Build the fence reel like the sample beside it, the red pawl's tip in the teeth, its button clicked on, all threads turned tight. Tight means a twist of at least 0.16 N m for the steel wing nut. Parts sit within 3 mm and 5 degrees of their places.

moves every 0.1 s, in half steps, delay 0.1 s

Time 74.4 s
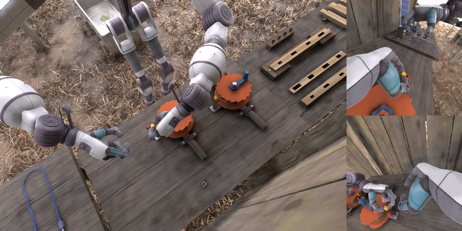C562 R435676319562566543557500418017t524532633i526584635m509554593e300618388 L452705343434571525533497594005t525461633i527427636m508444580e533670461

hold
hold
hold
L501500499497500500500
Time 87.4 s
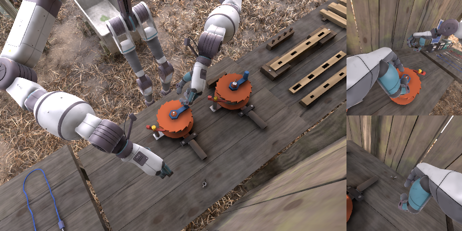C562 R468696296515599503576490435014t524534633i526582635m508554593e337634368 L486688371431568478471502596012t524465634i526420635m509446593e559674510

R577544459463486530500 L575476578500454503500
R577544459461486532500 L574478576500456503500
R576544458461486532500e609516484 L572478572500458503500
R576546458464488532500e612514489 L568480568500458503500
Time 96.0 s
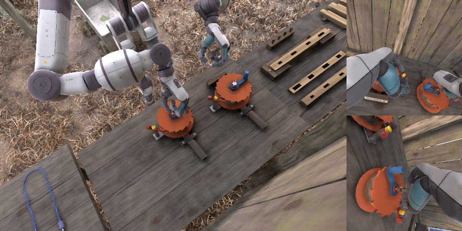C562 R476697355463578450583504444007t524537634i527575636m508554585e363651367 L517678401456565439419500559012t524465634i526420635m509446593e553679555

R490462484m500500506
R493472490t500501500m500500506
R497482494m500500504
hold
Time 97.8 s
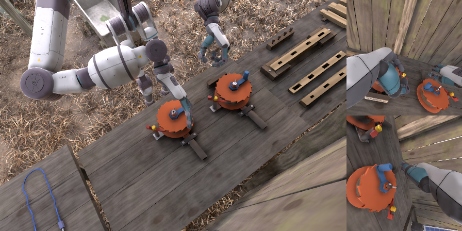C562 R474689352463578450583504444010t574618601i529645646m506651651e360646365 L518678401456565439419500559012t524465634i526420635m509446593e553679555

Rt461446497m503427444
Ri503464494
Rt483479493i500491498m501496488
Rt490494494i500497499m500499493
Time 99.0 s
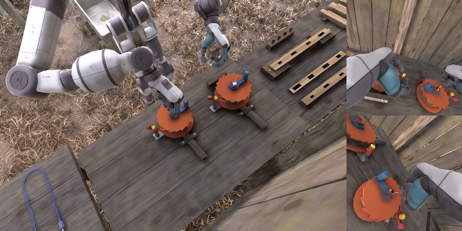C562 R477690353491595470583491446000t530555600i526559653m508554593e346645368 L517678401456565439419500559012t524465634i526420635m509446593e553679555

R504508499530496457500
R501506499528496459500
R500506497523496466500i500499500
R503512500516496476500
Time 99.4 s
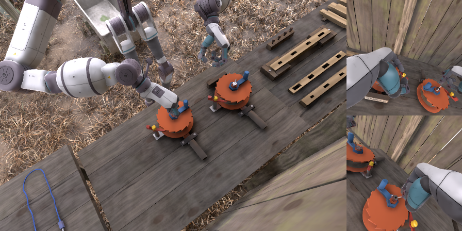C562 R479691354519598491581479445000t530555600i526560654m508554593e332643374 L517678401456565439419500559012t524465634i526420635m509446593e553679555

R506518500510498485500
R507524502
R501526501
R494518497
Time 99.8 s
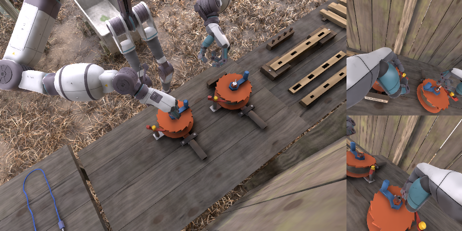C562 R480695354528596498579475444000t529554600i526560654m508554593e328644377 L518678401456565439419500559012t524465634i526420635m509446593e553679555

R487506493
R479500493
R475500497
R473502504e474478505
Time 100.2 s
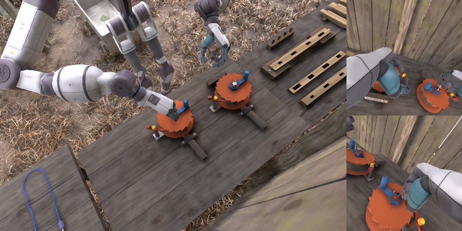C562 R477697353529596498579475444000t529554600i526560654m508554593e326644378 L518678401456565439419500559012t524465634i526420635m509446593e553679555

R474500511
R478500518
R484502524
R492500527
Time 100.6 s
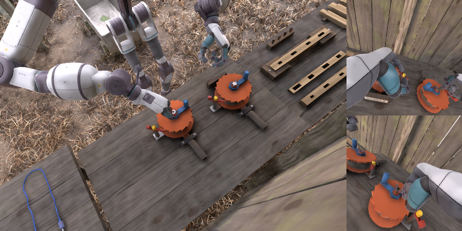C562 R472697355529596498579475444000t529554600i526561654m508554593e321640379 L518678401456565439419500559012t524465634i526420635m509446593e553679555

R501500530i500498499
R512500527
R519498523
R525500517
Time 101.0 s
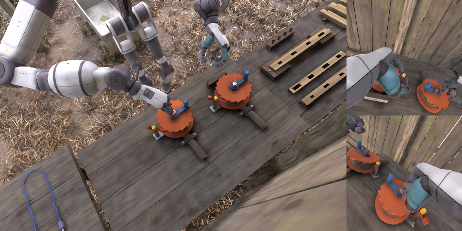C562 R473697361528596498579475444000t529554600i526559653m508554593e320642380 L517678401456565439419500559012t524465634i526420635m509446593e553679555

R530500510i500501500
R530500496
R527498491
R517500492
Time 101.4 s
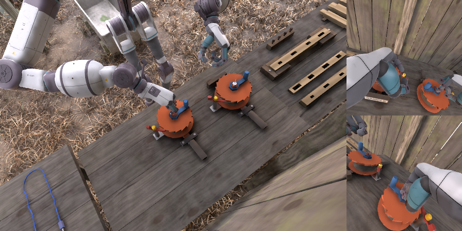C562 R478697362528596498579475444000t529553600i526558653m508554593e325646379 L517678401456565439419500558012t524465634i526420635m509446593e553679555

R507500496
Ri499503501
hold
R501500499i499504501
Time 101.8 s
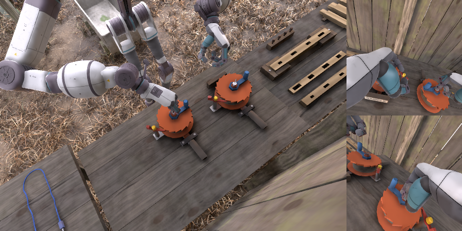C562 R480697361529596498579475444000t529553600i526558653m508554593e327647378 L517678401456565439419500559012t524465634i526420635m509446593e553679555

R507502490
R513502482
R510502470
R501500463
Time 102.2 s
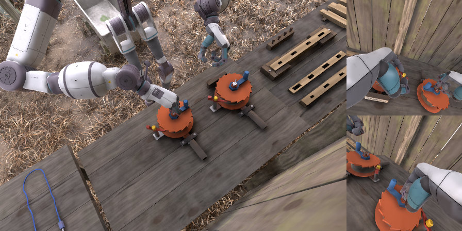C562 R482697359529596498579475444000t529554600i526559653m508554593e329647378 L518678401456565439419500558012t524465634i526420635m509446593e553679555

R486500466
R474500473i499503501
R463500485i499503501
R462500501
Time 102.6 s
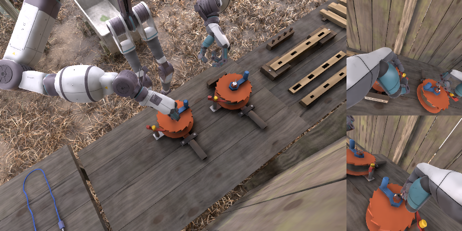C562 R478697352529596498579475444000t529554600i526561654m508554593e327645377 L518678401456565439419500559012t524465634i526420635m509446593e553679555

R464500515e469478508
R474500525i500497499e474484508
R488500534i501497499e486496508
R502500537i501496499
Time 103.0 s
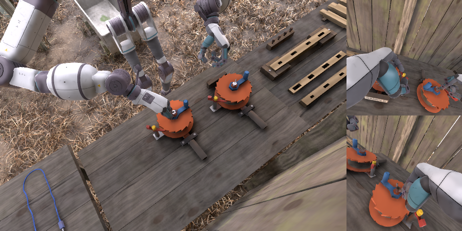C562 R472697356529596498579475444000t530555600i525565655m508554593e321641379 L517678401456565439419500559012t524465634i526420635m509446593e553679555

R518502536i500497499
R532502533i501497499
R539500515i501497499
R541500499
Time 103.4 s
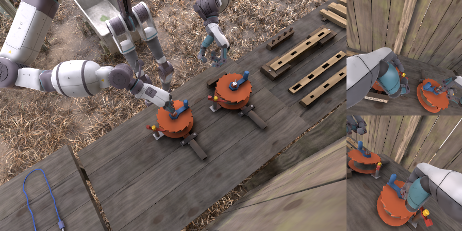C562 R475697362529596498579475444000t529554600i526559653m508554593e322644380 L517678401456566439419500559012t524465634i526420635m509446593e553679555

R536500482
R523500469i499501500
R509500463
R494500462i499501500
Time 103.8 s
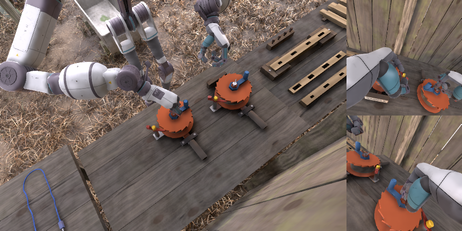C562 R482697358528596498579475444000t529554600i526558653m508554593e329648378 L518678401456565439419500558012t524465634i526420635m509446593e553679555

R481500469i499502500
R469502477
R462502492i499502501
R462502506i499502501
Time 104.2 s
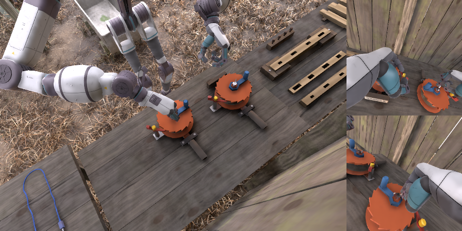C562 R478697352529596498579475444000t529554600i526559653m508554593e327645377 L518678401456565439419500559012t524465634i526420635m509446593e553679555

R469500519
R478500529i500498499e477486508
R494500537i500497499
R508500537i500497499
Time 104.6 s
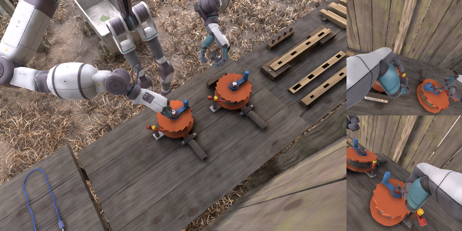C562 R472698357529596497579475444000t530555600i525562654m508554593e320641380 L517678401456565439419500559012t524465634i526420635m509446593e553679555

R522500532
R534500520
R541500508i500499500
R540500492
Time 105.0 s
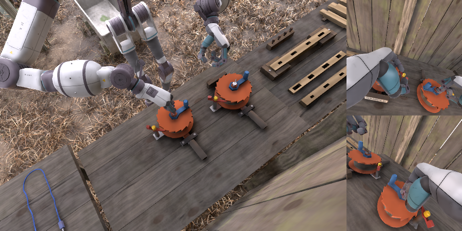C562 R476698362529596498579475444000t529554600i526559653m508554593e323645380 L517678401456565439419500559012t524465634i526420635m509446593e553679555

R530500476i500501500
R518500466
R501500463i500502500
R488500464i500501500
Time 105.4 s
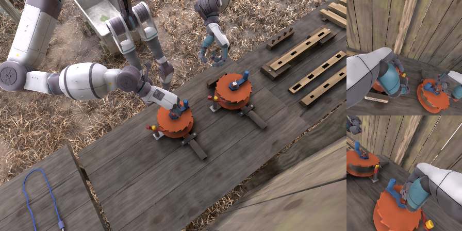C562 R482698357528596498579475444000t530555600i526557652m508554593e329648378 L518678401456565439419500558012t524465634i526420635m509446593e553679555

R475500471i499502501
R465500481i499503501
R462502498
R464502512
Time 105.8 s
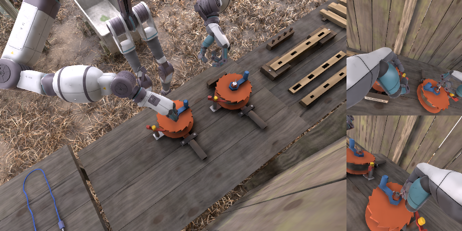C562 R477698352528596498579475444000t530555600i526561654m508554593e326644378 L518678401456565439419500559012t524465634i526420635m509446593e553679555

R474500525i500499500e474484508
R484500535i500497500
R501500538
R515500536i500497499
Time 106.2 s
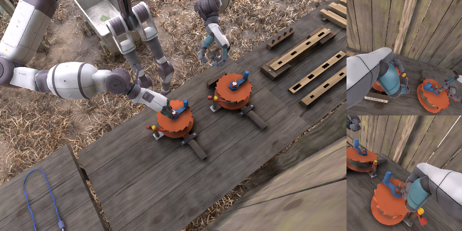C562 R471698358528596497579475444000t530555600i525564655m508554593e320641380 L517678401456565439419500559012t524465634i526420635m509446593e553679555

R531500529i501496499
R538500516i500498499 L501500501
R540500501
R537500487
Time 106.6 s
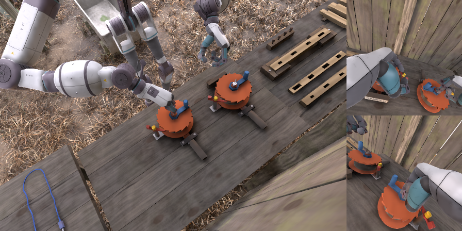C562 R477698362528596498579475444000t529554600i526556652m508554593e324646380 L517678401456565439419500558012t524465634i526420635m509446593e553679555

R524500476i500500501
R512502472
R502500473
R496500476i499502501
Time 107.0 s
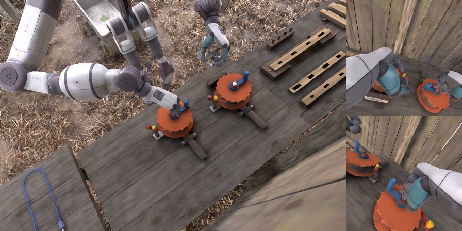C562 R482698358528596498579475444000t529554600i526558653m508554593e329648378 L518678401456565439419500558012t524465634i526420635m509446593e553679555

R493500481
R492500486i499502501
R490500490
R490500493
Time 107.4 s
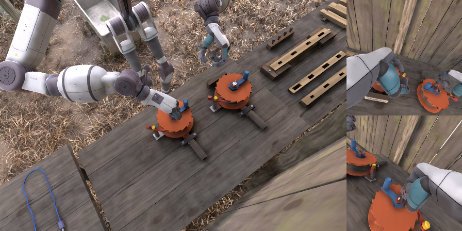C562 R481698354529596498579475444000t530554600i526561654m508554593e329647377 L518678401456565439419500559012t524465634i526420635m509446593e553679555

R490500496
R489500497
R487500498
R487502498
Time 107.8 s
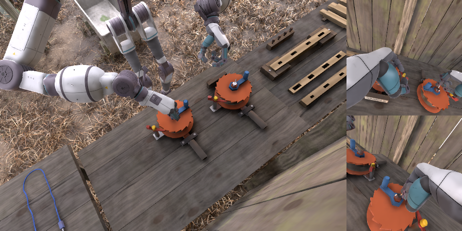C562 R479698353529596498579475444000t530554600i525561654m508554593e327645378 L518678401456565439419500558012t524465634i526420635m509446593e553679555

Ri500498499
Ri500496499
hold
hold
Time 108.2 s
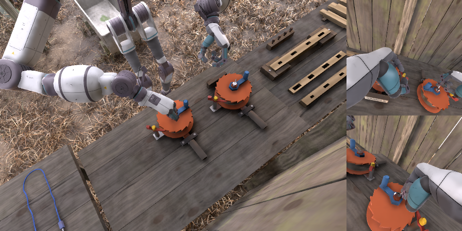C562 R478698353529596498579475444000t530555600i525563655m508554593e326645378 L518678401456565439419500559012t524465634i526420635m509446593e553679555

R493500501i501494498
R491500503
R490500501
R490500501i501493498e493488498
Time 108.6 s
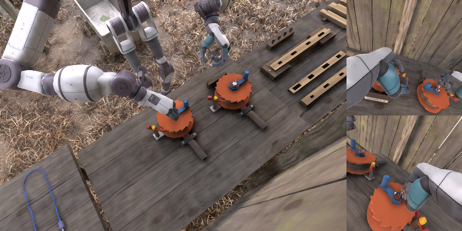C562 R478698354529596498579475444000t530555600i525565655m508554593e326645378 L518678401456565439419500559012t524465634i526420635m509446593e553679555

hold
Ri501491497
Ri501490497
Ri502489496
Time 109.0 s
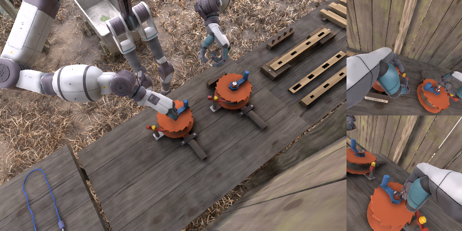C562 R477698354529596498579475444000t530555600i525566655m508554593e325644378 L518678401456565439419500558012t524465634i526420635m509446593e553679555

hold
R493502501i502488496
R491502503i502488496
R490500504i502487496
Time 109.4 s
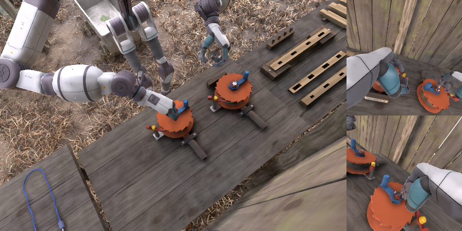C562 R477698354529596498579475444000t530555600i525566655m508554593e325644378 L518678401456565439419500559012t524465634i526420635m509446593e553679555

R490502504
R490502504i502485495
Ri502482494
Ri502482493
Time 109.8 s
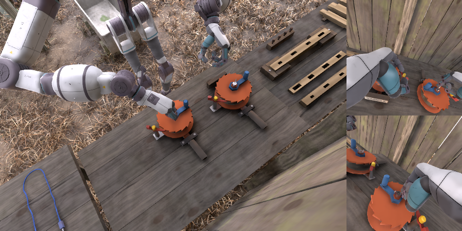C562 R477698354529596498579475444000t530555600i525565655m508554593e325643378 L518678401456565439419500558012t524465634i526420635m509446593e553679555

Ri503481493
R491502503i503482493
R503500500
R511496500i504480492
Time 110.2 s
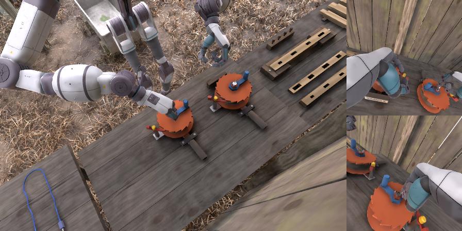C562 R477698354529596498579475444000t530555600i525563654m508554593e325643378 L518678401456565439419500559012t524465634i526420635m509446593e553679555

R507478502i503484493
R499458501i503486494
R490448496i503486494
R483450486503500500500i501494497
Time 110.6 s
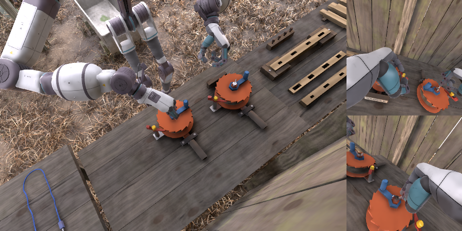C562 R478692353529596498579475444000t529552601i527554652m508554593e326643377 L517677401456565439419500559012t524465634i526420635m509446593e553679554

R471458470511504495500t500502499i500499500
R456464457520508489500i500502501
R433476445529510486500t500502500i500502501
R419482436534512484500i500503501
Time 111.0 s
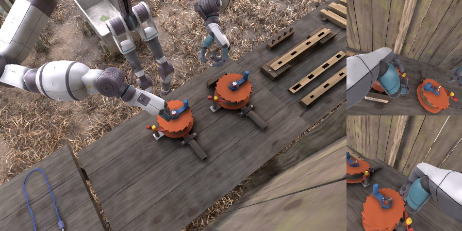C562 R471683346533594506576477439000t529552601i527556652m508554593e320634377 L518678401456565439419500559012t524465634i526420635m509446593e553679555

R416486433537512481500t501502499i499503501
R418490435536512479500
R421490435536514482500e460474528
R421490435536514482500e467494529
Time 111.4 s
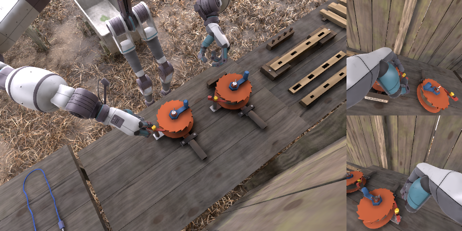C562 R453680333547584527567486427000t530554600i526560654m508554593e307622382 L517678401456565439419500559012t524465634i526420635m509446593e553679555

R426492443531512484500e474500525
R434494452527510485500e481498518
R450494462523508489500
R464496471517506492500
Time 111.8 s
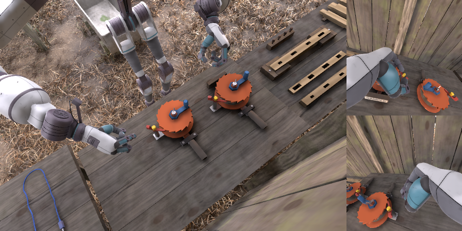C562 R439677321559570540559496420000t530554600i526560654m508554593e301621387 L517678401456565439419500559012t524465634i526420635m509446593e553679555

R481498483511504495500
hold
hold
hold
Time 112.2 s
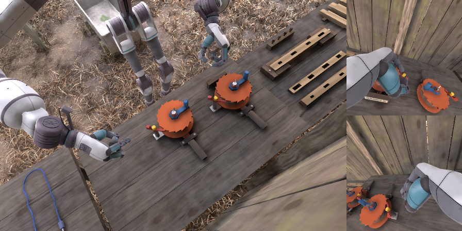C562 R435676318562566543558500418000t530554600i526560654m508554593e301621388 L517678401456565439419500559012t524465634i526420635m509446593e553679555

hold
Rt500501503i500504501m500500501
Rt498498523i498523505m499502516
Rt495475547i500547504m498517541
Rt493447549i500556500m498553556
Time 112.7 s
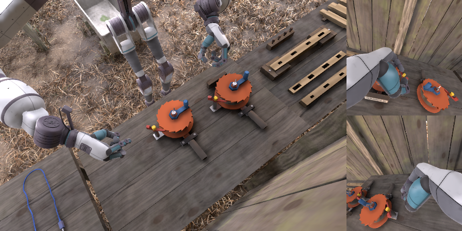C562 R435676318562566543558500418000t529554613i525571657m508554603e301621388 L517678401456565439419500559012t524465634i526420635m509446593e553679555

Rt494436529i505548496m498564543
Rt497456509i505532495m499557520
Rt499479499m500531503
Rt499492498m500514500
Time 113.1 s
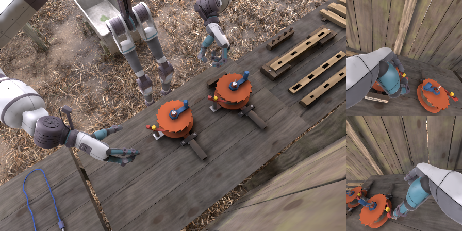C562 R435676318562566543558500418112t522492653i529626655m505621655e301621388 L517678401456565439419500559012t524465634i526420635m509446593e553679555

hold
hold
Rt500499500
hold
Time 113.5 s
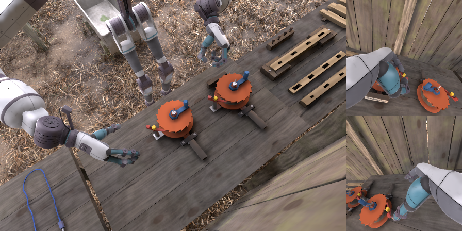C562 R435676318562566543558500418119t521487652i530629654m506630655e301621388 L517678401456565439419500559012t524465634i526420635m509446593e553679555

hold
hold
hold
hold
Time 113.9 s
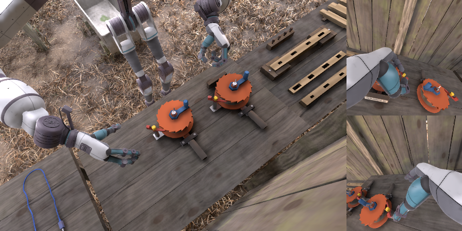C562 R435676318562566543558500418119t521486652i530629654m506630655e301621388 L517678401456565439419500559012t524465634i526420635m509446593e553679555

hold
hold
hold
hold
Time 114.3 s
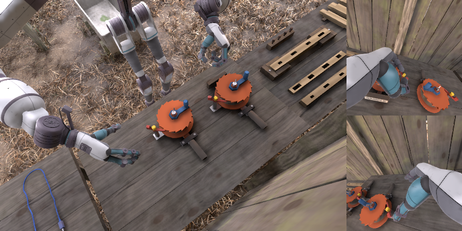C562 R435676318562566543558500418119t521486652i530629654m506630655e301621388 L517678401456565439419500559012t524465634i526420635m509446593e553679555

done
